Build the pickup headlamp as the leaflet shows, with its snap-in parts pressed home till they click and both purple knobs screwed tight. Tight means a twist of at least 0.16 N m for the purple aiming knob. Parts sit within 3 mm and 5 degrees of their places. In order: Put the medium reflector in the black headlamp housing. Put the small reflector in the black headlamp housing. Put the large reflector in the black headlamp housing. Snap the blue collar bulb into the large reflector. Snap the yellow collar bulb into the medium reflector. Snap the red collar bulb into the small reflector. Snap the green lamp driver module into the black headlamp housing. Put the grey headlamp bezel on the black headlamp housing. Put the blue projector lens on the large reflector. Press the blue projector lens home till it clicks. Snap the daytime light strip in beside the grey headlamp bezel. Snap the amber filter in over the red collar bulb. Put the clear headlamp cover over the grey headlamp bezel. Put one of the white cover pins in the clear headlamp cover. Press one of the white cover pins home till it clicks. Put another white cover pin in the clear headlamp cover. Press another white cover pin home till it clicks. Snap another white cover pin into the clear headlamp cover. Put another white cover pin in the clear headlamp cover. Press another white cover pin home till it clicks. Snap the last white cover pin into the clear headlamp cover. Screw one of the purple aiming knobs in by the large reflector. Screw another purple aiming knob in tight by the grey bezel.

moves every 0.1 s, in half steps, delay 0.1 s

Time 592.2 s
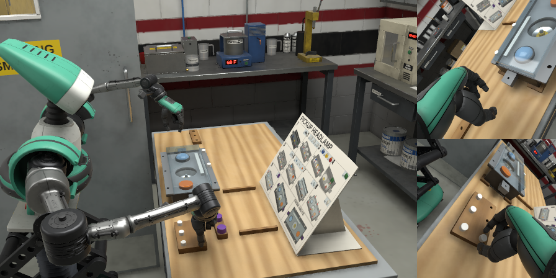C524 R491689490500600500488500599011t515528624i515565626m506543574r490540566l479539559e422640432 L462666645500600500406500535022t515479624i515427625m506457574r490460566l479461559e360633678

Ri500495500
Rt500503500i501495500
Rt500503500i501494500
Ri500499500
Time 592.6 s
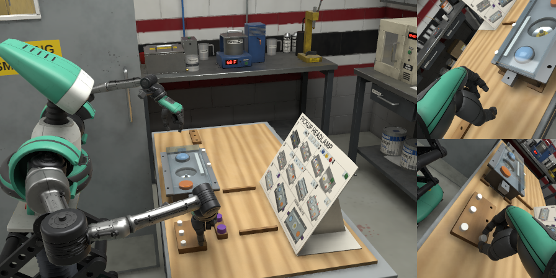C524 R491689490500600500488500599005t515532624i516560626m506543574r490540566l479539559e422640432 L462666645500600500406500535022t515479624i515427625m506457574r490460566l479461559e360633678

Rt500501500i500496499
Rt500505499i501492497m500500498r500500499l500500499
Rt501507498i502489497m500500497r500500497l501500497
hold
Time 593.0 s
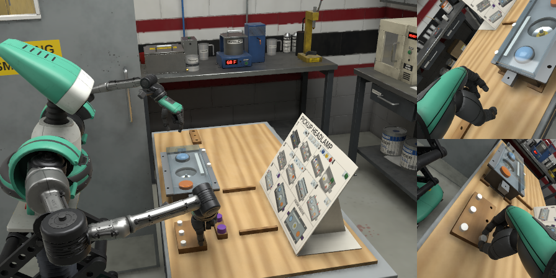C524 R491689490500600500488500599004t515532624i516559626m506543573r490540565l479539559e422640432 L462666645500600500406500535022t515479624i515427625m506457574r490460566l479461559e360633678

Rt501509498m500500497r500500497
Ri501490497m500500497r500500497l501501497
Rm500500497
Rm500500497r500500497
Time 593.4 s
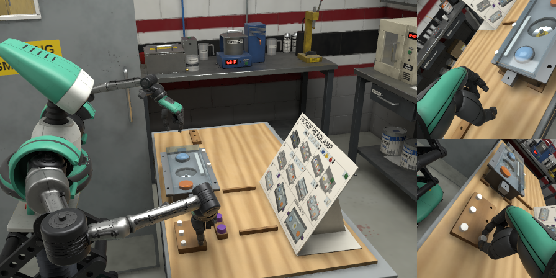C524 R491689490500600500488500599003t515533624i516558626m506544570r490540561l479539555e422640432 L462666645500600500406500535022t515479624i515427625m506457574r490460566l479461559e360633678

Rm500500497r500500497l500500498
R500494500
R500484500m500500497r500501497l500500498
R500474500
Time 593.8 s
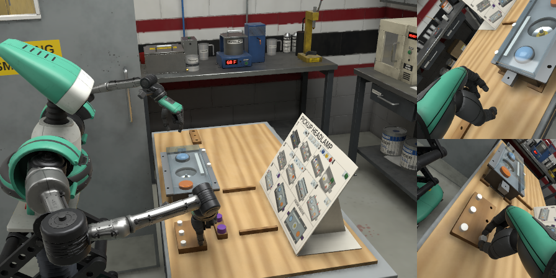C524 R491689490500600500488500599003t515533625i516558626m506544567r490540559l479540553e422640432 L462667645500600500406500535022t515479624i515427625m506457574r490460566l479461559e360633678

R498466500m500500497l500501499
R499454504
R500440512m500501498r499501499l500501499e513484506
R507432534e522480512
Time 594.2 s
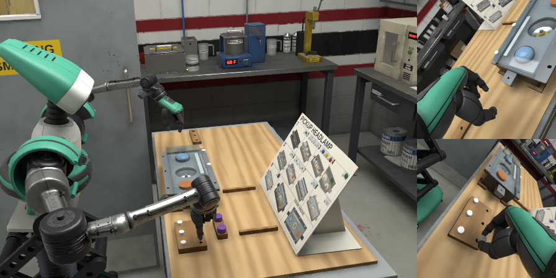C524 R491681490500600500488500599003t515532625i516558626m506544564r490541557l479541552e423638432 L462666645500600500406500535022t515479624i515427625m506457574r490460566l479461559e360633678

R510436561e539486523
R514448584r500502499l500501500
R518460596
R520468601
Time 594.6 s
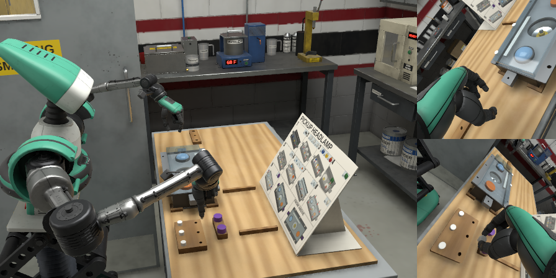C524 R494669503500600500488500599004t515532625i516558626m506545563r490543556l478541551e432636438 L462666645500600500406500535022t515479624i515427625m506457574r490460566l479461559e360632678

R519476603
R517480602502500500500e559490557
R519484605e553486558
R519490605
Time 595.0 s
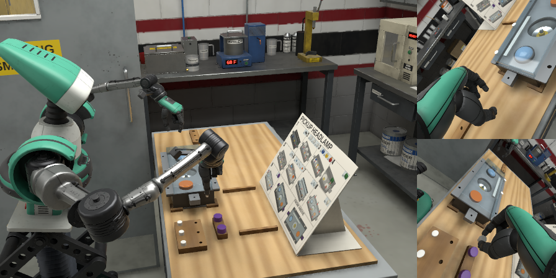C524 R498664524500600500488500599004t515532625i516558626m506545563r490543556l478542551e444635449 L462667645500600500406500535022t515479624i515427625m506457574r490460566l479461559e360632678

R519494605
R517504602500500500500
R518516598
R515530582
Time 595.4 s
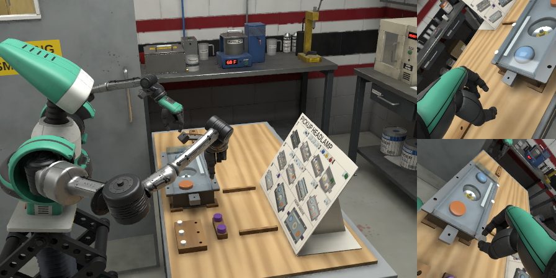C524 R502664545499600499488501599004t515532625i516558626m506545563r490543556l478542551e454634464 L462666645500600500406500535022t515479624i515427625m506457574r490460566l479461559e360632678

R509542554e516510535
R506540525e506510513
R503522507
hold
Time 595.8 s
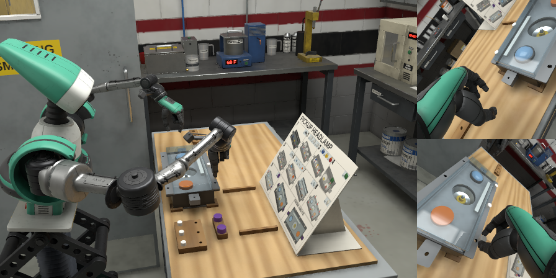C524 R504671555500600499488501599004t515532625i516558626m506545563r490543556l478542551e456636469 L462667645500600500406500535022t515479624i515427625m506457574r490460566l479461559e360633678

hold
hold
R499506504496500501500
R499510506491500503500
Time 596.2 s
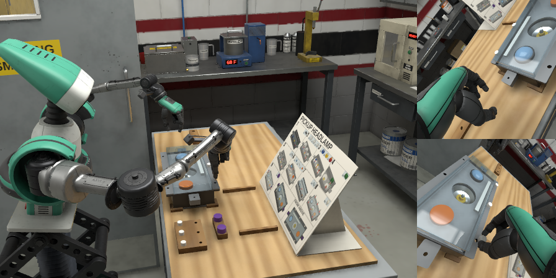C524 R504672555500600499488501599004t515532625i516558626m506545563r490543556l478542551e457636470 L462666645500600500406500535022t515479624i515427625m506457574r490460566l479461559e360633678

R499514504
R500514500
R500514500
R498512500
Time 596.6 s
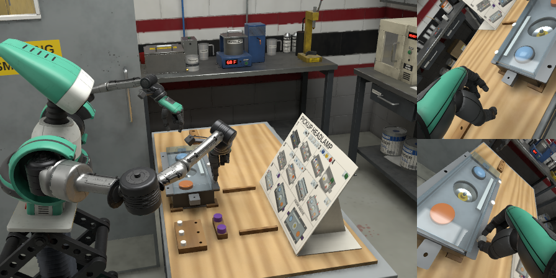C524 R504675556499600496488504599004t515532625i516558626m506545563r490543556l478542551e457636471 L462667645500600500406500535022t515479624i515427625m506457574r490460566l479461559e360633678

hold
hold
hold
R502510500t501513495i502487495
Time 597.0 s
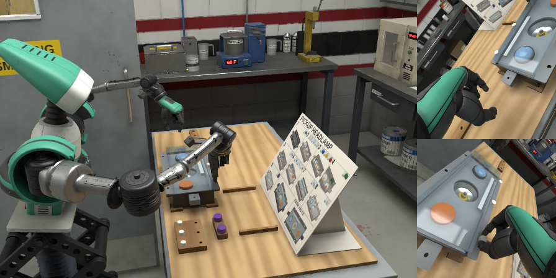C524 R503675556499600496488504599004t515532625i516558626m506545563r490543556l478542551e457637471 L462666645500600500406500535022t515479624i515427625m506457574r490460566l479461559e360633678

R500514498t501515495i502485495
R500518498t501516495
R500516498
R500518500t502515495i503485494
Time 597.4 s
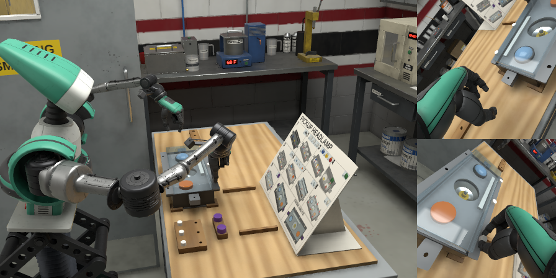C524 R503677556499600496488504599003t515533624i516558626m506545563r490543556l478542551e457637471 L462666645500600500406501535022t515479624i515427625m506457574r490460566l479461559e360633678

R500520500
R502520498498500502500
hold
hold
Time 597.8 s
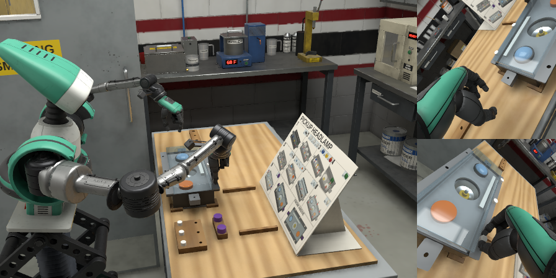C524 R503678556499600496488504599003t515533624i517557626m506545563r490543556l478542551e457638471 L462666645500600500406500535022t515479624i515427625m506457574r490460566l479461559e360633678

R500512498
hold
R500508498t501508498i500493498
R500504498t500499500i500499500
R500500498i500501500
Rt500498500i500501500
